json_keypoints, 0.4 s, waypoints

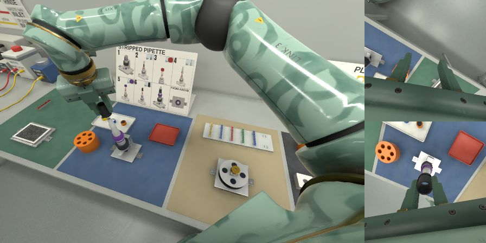R 536 21 246, 15 -2 -99, -13 -99 0, 24. L 493 316 249, -1 0 -100, 42 91 0, 52. Base. Head -28 48. Camera 145 -36 546, 59 -31 -74, -47 -88 0
{"right": {"points": [517.9, 22.9, 364.7, 538.6, 42.7, 246.1, 533.0, -1.3, 246.1]}, "left": {"points": [494.2, 315.5, 368.6, 507.9, 348.6, 248.5, 477.6, 283.1, 248.7]}, "base": [0.0, 0.0, 0.000], "head": [-0.488, 0.839]}

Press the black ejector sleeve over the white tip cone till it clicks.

{"right": {"points": [513.6, 24.0, 349.0, 532.8, 31.6, 230.4, 530.2, 11.8, 230.3]}, "left": {"points": [494.3, 315.4, 368.5, 508.0, 348.5, 248.4, 477.7, 283.0, 248.6]}, "base": [0.1, 0.1, 0.000]}
